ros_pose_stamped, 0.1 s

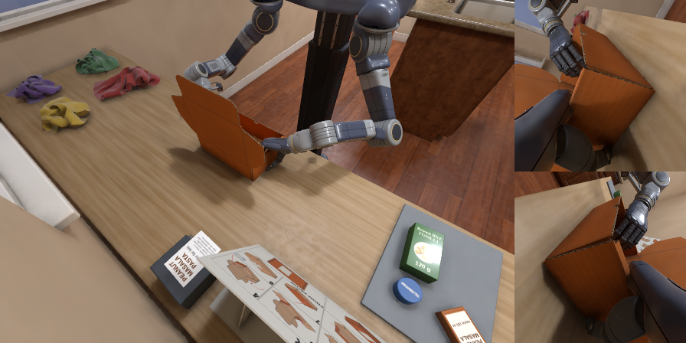R 503 -134 21, 49 18 -85, -5 98 18, 25, tips 16 27 125, 21 67 126, 4 67 125, -13 67 122, -28 70 109. L 508 103 17, 47 -20 -86, 9 98 -17, 24, tips 13 -28 124, 21 -67 125, 4 -67 125, -12 -67 122, -27 -69 110. Base. Camera 922 412 638, -47 -39 -79, -61 79 -2
right_pose: {position: {x: 0.5026, y: -0.1339, z: 0.0213}, orientation: {x: -0.003, y: 0.962, z: 0.094, w: 0.256}}
right_gripper: {position: 0.0250}
right_thumb: {thumb_x: 0.0161, thumb_y: 0.0271, thumb_z: 0.1246}
right_index: {index_x: 0.0211, index_y: 0.0675, index_z: 0.1257}
right_middle: {middle_x: 0.0040, middle_y: 0.0667, middle_z: 0.1251}
right_ring: {ring_x: -0.0128, ring_y: 0.0674, ring_z: 0.1218}
right_little: {little_x: -0.0279, little_y: 0.0695, little_z: 0.1091}
left_pose: {position: {x: 0.5078, y: 0.1030, z: 0.0169}, orientation: {x: 0.021, y: 0.964, z: -0.096, w: 0.248}}
left_gripper: {position: 0.0240}
left_thumb: {thumb_x: 0.0126, thumb_y: -0.0277, thumb_z: 0.1241}
left_index: {index_x: 0.0212, index_y: -0.0666, index_z: 0.1253}
left_middle: {middle_x: 0.0041, middle_y: -0.0668, middle_z: 0.1252}
left_ring: {ring_x: -0.0122, ring_y: -0.0674, ring_z: 0.1217}
left_little: {little_x: -0.0274, little_y: -0.0690, little_z: 0.1097}
base: {forward: 0.0000, left: 0.0000, turn_left: 0.000}

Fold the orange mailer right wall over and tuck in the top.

right_pose: {position: {x: 0.5061, y: -0.1362, z: 0.0160}, orientation: {x: -0.006, y: 0.960, z: 0.100, w: 0.261}}
right_gripper: {position: 0.0241}
right_thumb: {thumb_x: 0.0155, thumb_y: 0.0274, thumb_z: 0.1245}
right_index: {index_x: 0.0205, index_y: 0.0660, index_z: 0.1252}
right_ring: {ring_x: -0.0127, ring_y: 0.0668, ring_z: 0.1218}
right_little: {little_x: -0.0280, little_y: 0.0697, little_z: 0.1091}
left_pose: {position: {x: 0.5125, y: 0.1063, z: 0.0104}, orientation: {x: 0.031, y: 0.959, z: -0.107, w: 0.260}}
left_gripper: {position: 0.0245}
left_thumb: {thumb_x: 0.0171, thumb_y: -0.0265, thumb_z: 0.1250}
left_index: {index_x: 0.0212, index_y: -0.0664, index_z: 0.1253}
left_middle: {middle_x: 0.0036, middle_y: -0.0671, middle_z: 0.1252}
left_ring: {ring_x: -0.0122, ring_y: -0.0675, ring_z: 0.1217}
left_little: {little_x: -0.0275, little_y: -0.0691, little_z: 0.1097}
